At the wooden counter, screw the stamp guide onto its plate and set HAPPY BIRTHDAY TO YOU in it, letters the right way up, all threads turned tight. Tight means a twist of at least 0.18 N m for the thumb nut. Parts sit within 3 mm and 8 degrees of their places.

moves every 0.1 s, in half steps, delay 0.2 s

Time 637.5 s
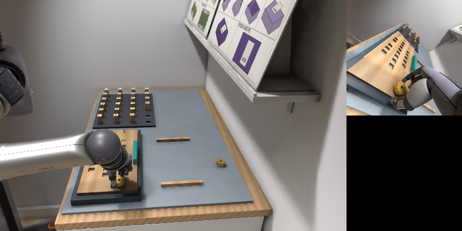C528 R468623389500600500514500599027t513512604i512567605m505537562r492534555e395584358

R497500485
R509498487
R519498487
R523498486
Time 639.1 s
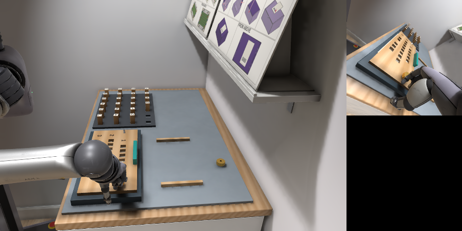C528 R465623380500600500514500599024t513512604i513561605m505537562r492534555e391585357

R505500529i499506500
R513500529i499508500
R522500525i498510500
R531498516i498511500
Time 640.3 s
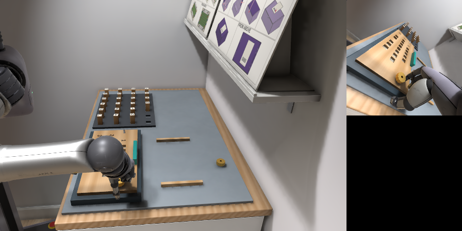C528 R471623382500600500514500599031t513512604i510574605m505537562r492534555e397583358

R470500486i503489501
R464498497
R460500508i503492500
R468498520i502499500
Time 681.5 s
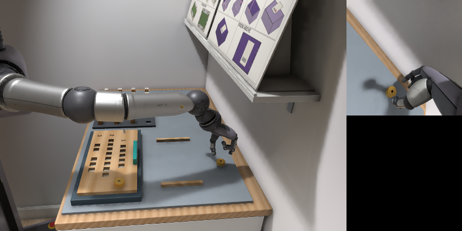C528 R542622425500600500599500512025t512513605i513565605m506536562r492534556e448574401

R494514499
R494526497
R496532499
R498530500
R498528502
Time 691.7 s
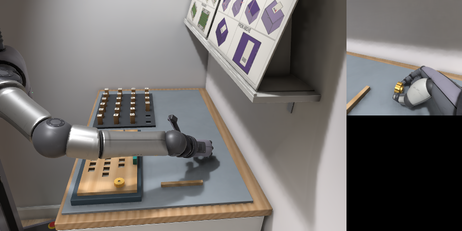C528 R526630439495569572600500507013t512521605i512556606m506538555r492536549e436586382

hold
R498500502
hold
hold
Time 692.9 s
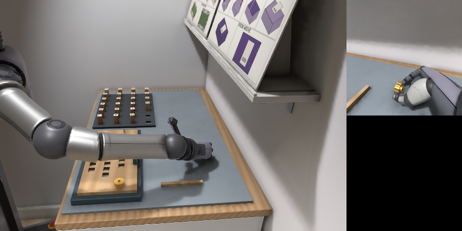C528 R526631439495568574600500507013t513521605i513556606m506538555r492536549e436587382

R500498502m500500499
hold
hold
R498498502498500500500t500505499i500495499
Rt500501500i500499500
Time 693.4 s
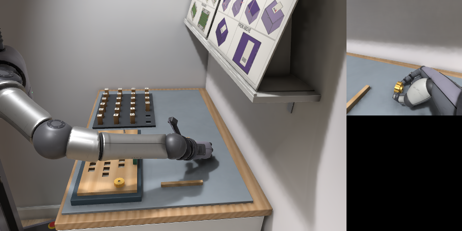C528 R526631439495568573600500507013t513521605i513556606m506538553r491536548e436587382

Rt500499500i500501500
Rt500497500i500503500
Rt500496500i500504500
R500496502t500493500i500507500m500500502r500499502
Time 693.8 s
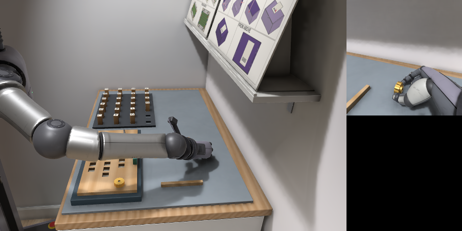C528 R526631439495568573600500507016t513519605i513558606m506538553r491536548e436586382

R499494504494500499500i500507500m500499505r500499504
R497492504484500497500i500505499m500500505r501498505
R497488507468500498500m500500505r501499505
R497488507454500497500m499500504
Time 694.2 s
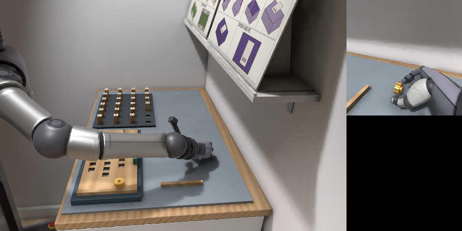C528 R526631439495572569600500507026t513513605i513566606m506537558r492534552e436585382

R498486512443500497500r500500502
R498488512438500494500m500500502
R500490510436502494500r500500501
R500492510434502493500i500499500e526468536
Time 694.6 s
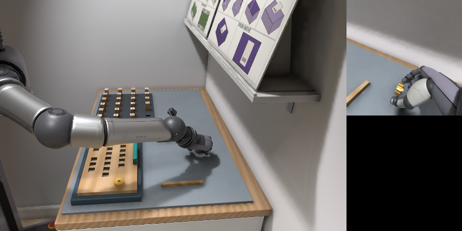C528 R526630440497590543600501507027t513512605i513566605m505537562r492534555e438578384

R500494510434502495500e527476542
R498494512434502495500e529482548
R498496512434502495500
R498498512434500495500
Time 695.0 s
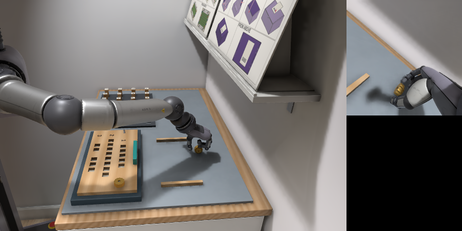C528 R526630440499600505600500506026t513512605i513566605m505537562r492534555e442573391

R500498512434500495500
R500498512434500495500
R498500512434502495500
R498502512434502495500
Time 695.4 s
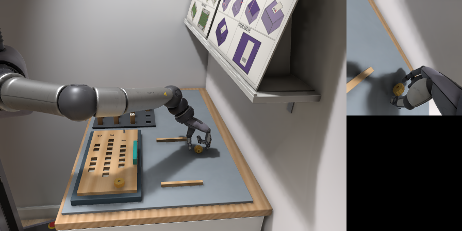C528 R526630441502594466600500505026t513512605i513566605m505537562r492534555e448570402

R498504512436502496500
R498508510442500497500e515516578
R497508507454500497500
R497506504467500500500
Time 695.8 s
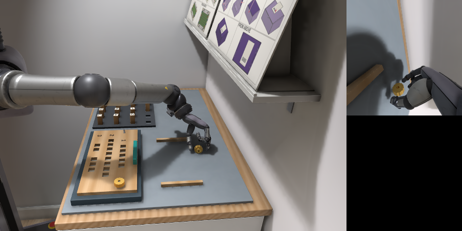C528 R526630441503578438600500505026t513512605i513566605m505537562r492534555e451570416

R498502502482500499500
hold
hold
hold
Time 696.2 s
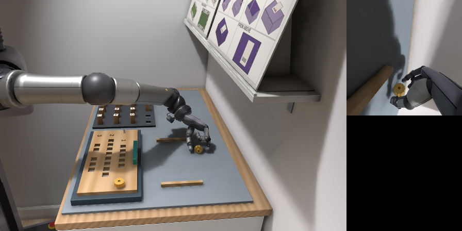C528 R526631441504568427600500505026t513512605i513566605m505537562r492534555e452572422

hold
hold
R497496504
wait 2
R493496503500498500500t500505499i500495500
R491496502500496500500
Rt500505500
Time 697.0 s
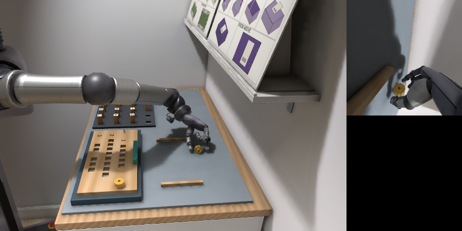C528 R526631442504568427600500505025t513513605i513565605m505537562r492534555e452572422

Rt500504500i500496500
Rt500503500i500496500
Rt500504500i500496500
Rt500504500i500496500
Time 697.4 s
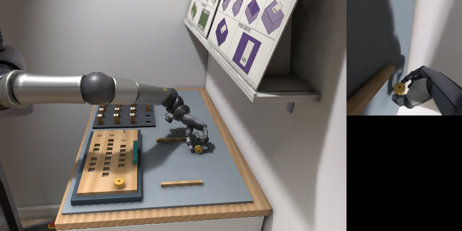C528 R525630442505568427600500506017t513519604i513559605m506537562r492534555e452571421

Rt500504500i499500500
R498494502t500502499i500497499
R498492500502500500500t500507498i501491498m500500498r500500498
R498488500510500500500t501512497i502485496m500500497
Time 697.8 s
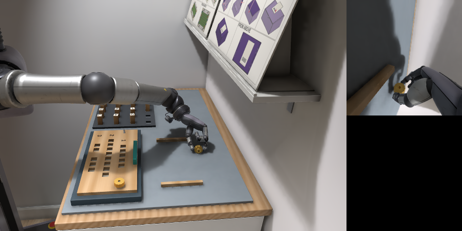C528 R525630442505568427600500506014t513521604i512558605m506537562r492534555e452571421

R498484500520500502500t501513497r500500497
R498484498536500503500t501514496m500500497
R497484495548500503500i502487496r500500498
R497488493557500503500m500500497r500500498
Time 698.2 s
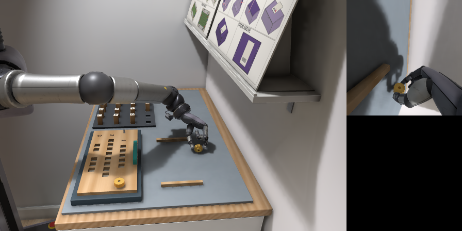C528 R526629442504578437600500507012t513522604i513556605m506537558r492534552e451569417

R498490491558500503500r500500498
R498492491558500503500e478508424
R499492494560500504500m500500498r500500498e477516428
R500496492560500504500
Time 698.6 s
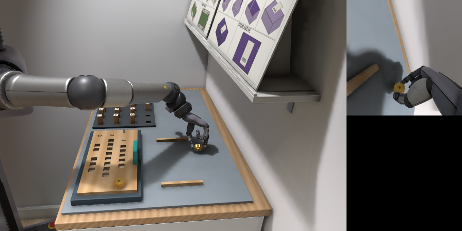C528 R525628441502593463600500507012t513522604i513556605m506537556r492534550e448568404

R498496491560500504500
R498496491560500504500m500500498r500501499
R498498491560500504500
R500498492560500504500
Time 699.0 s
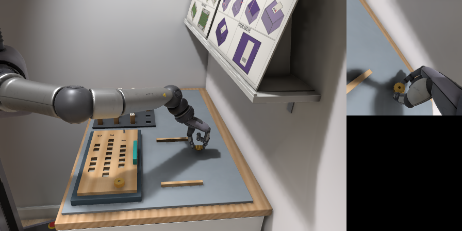C528 R525628441500600503600500507012t513522604i513556605m506537554r492534548e444571393

R500500492560500504500m500501499r500501499
R500500492560500504500
R498504491560500504500
R500508492558502503500
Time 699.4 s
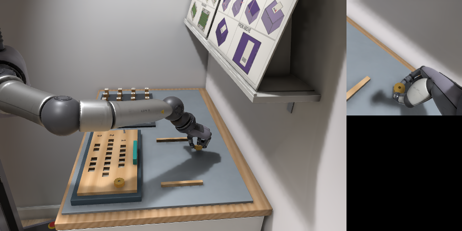C528 R525628441497592538600500507013t513522604i513556605m506538552r492536547e439575386

R500512492554502504500
R499512494544502502500
R499510496530500502500
R498504500518500501500
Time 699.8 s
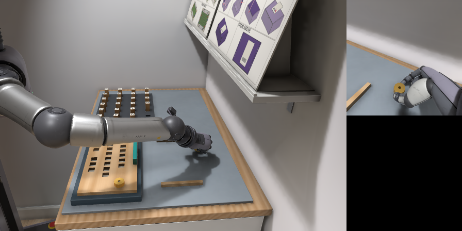C528 R526630440496578562600500506013t513522604i513556605m506538552r492536547e437581382

hold
hold
hold
hold
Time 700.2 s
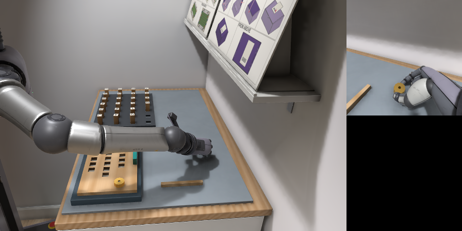C528 R526630440495573568600501506013t513522604i513556605m506538552r492536547e436583382

R498500502
R498504502
R498506502
R498506502
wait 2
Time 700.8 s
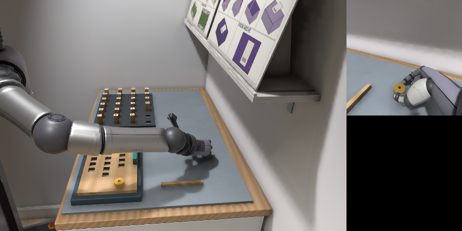C528 R526631440495573568600500506013t513522604i513556605m506538552r492536547e436583382

R498498502
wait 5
R498498502500500498500t500508498i501492498
Rt500501500i500499500
Rt500499500i500501500
Rt500498500i500502500
